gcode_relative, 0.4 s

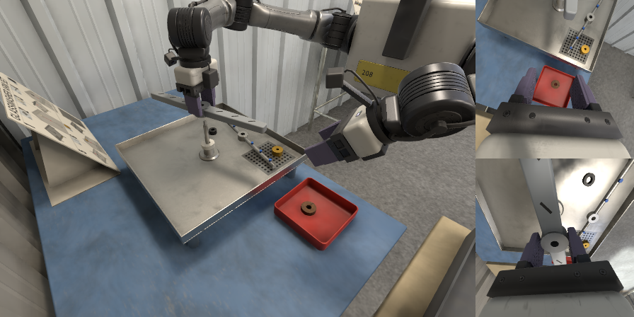R 629 -213 228, 0 0 -100, -95 -32 0, 43. L 553 88 233, 18 -68 -71, -97 -26 0, 60. Camera 895 267 506, -47 -60 -64, -77 63 -3

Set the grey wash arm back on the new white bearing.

T1 G91 G1 X1.3 Y5.6 Z-12.0 A-0.1 B0.0 C-2.1 S28.7
T2 G91 G1 X0.0 Y0.1 Z0.0
